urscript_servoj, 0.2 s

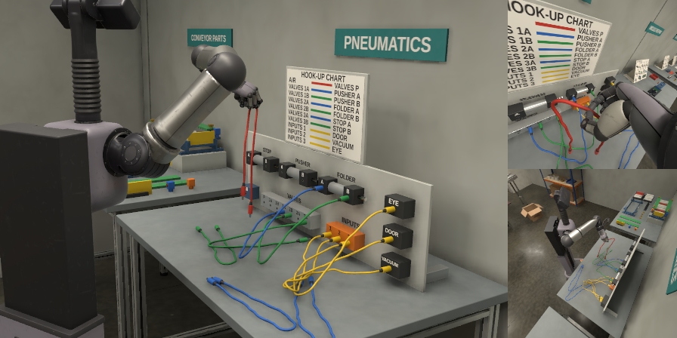R joints 163 44 47 113 93 100 -36, 460 -227 1272, 50 1 -87, 2 -100 0, 0, tips 15 31 90, 16 44 92, 6 38 52, -9 36 47. Torso joints 825. Base. Camera -983 -1077 1488, 84 49 -23, 51 -86 1
servoj([2.8467, 0.7685, 0.8157, 1.9689, 1.6188, 1.7408, -0.6334])
rq_move(255)
set_thumb([0.015, 0.031, 0.090])
set_index([0.016, 0.044, 0.092])
set_middle([0.006, 0.038, 0.052])
set_ring([-0.009, 0.036, 0.047])
set_torso([0.825])
set_base([0.000, 0.000, 0.0000])

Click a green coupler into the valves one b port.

rq_move(253)
set_thumb([0.019, 0.054, 0.073])
set_index([0.022, 0.021, 0.072])
set_middle([0.006, 0.037, 0.053])
set_base([0.000, 0.000, 0.0001])
